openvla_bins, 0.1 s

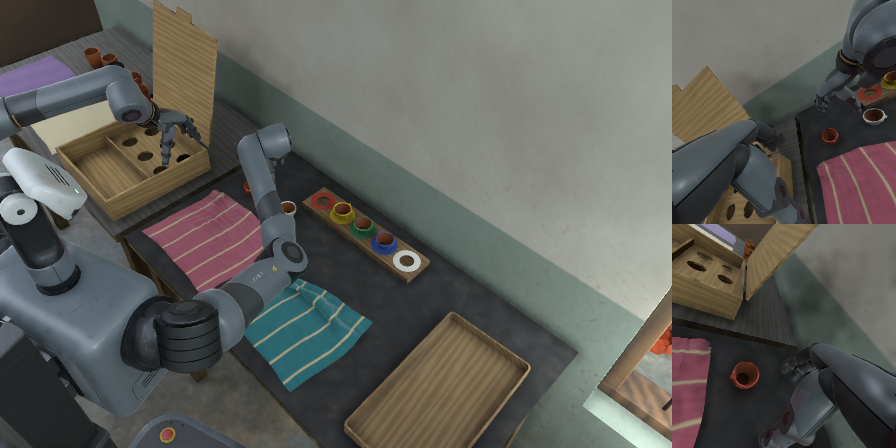R -182 -143 1561, 0 69 72, -16 -72 68, 79, tips 16 -1 124, 28 94 125, 6 95 125, -17 94 121. L -401 -198 1425, -1 68 73, -45 65 -61, 96, tips 17 13 122, 29 -106 123, 6 -107 125, -18 -107 121. Base. Camera 1945, 0 -68 -73

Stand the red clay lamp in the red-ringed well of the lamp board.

116 126 134 128 128 128 209 128 128 128 128 128 128 128 128 128 128 128 128 128 128 128 128 128 128 255 128 128 128 128 128 128 128 128 128 128 128 128 128 128 128
